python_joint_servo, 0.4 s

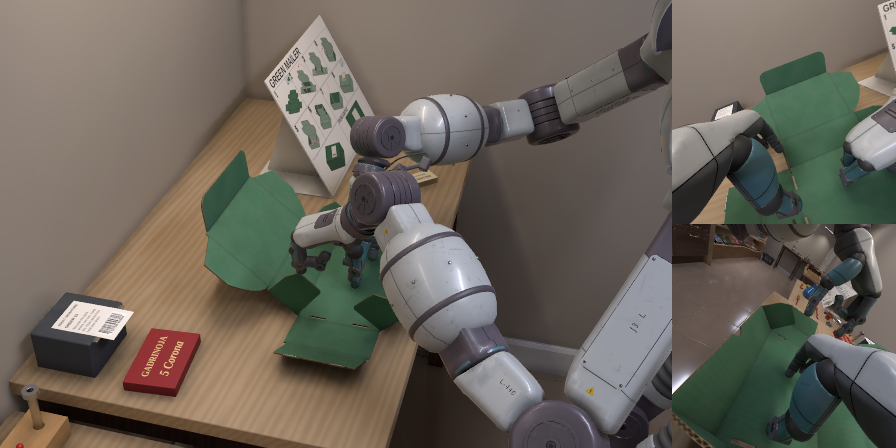R joints 59 34 -50 102 71 -70 -37, 625 -27 22, 0 0 -100, 11 99 0, 50, tips 22 10 153, 20 106 154, 9 54 91. L joints 47 37 -31 121 31 -81 48, 658 129 115, -1 -24 -97, -100 1 1, 49, tips 22 -11 154, 22 -106 154, 8 -54 93. Torso joints 480. Base. Camera 326 1342 1028, 21 -81 -54, -97 -26 1
right.servo_j([1.038, 0.591, -0.871, 1.783, 1.233, -1.220, -0.647])
right.gripper.move(0.050)
right.move_thumb(0.022, 0.010, 0.153)
right.move_index(0.020, 0.106, 0.154)
right.move_middle(0.009, 0.054, 0.091)
left.servo_j([0.815, 0.643, -0.534, 2.106, 0.545, -1.413, 0.845])
left.gripper.move(0.049)
left.move_thumb(0.022, -0.011, 0.154)
left.move_index(0.022, -0.106, 0.154)
left.move_middle(0.008, -0.054, 0.093)
torso.move(0.480)
base.move(0.000, 0.000, 0.000)

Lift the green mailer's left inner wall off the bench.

right.servo_j([1.028, 0.587, -0.879, 1.760, 1.229, -1.211, -0.667])
right.gripper.move(0.048)
right.move_thumb(0.021, 0.011, 0.153)
right.move_index(0.021, 0.105, 0.155)
left.servo_j([0.574, 0.852, -0.303, 2.092, 0.824, -1.052, 0.748])
left.move_thumb(0.023, -0.011, 0.154)
left.move_index(0.021, -0.106, 0.155)
left.move_middle(0.008, -0.054, 0.094)
torso.move(0.479)
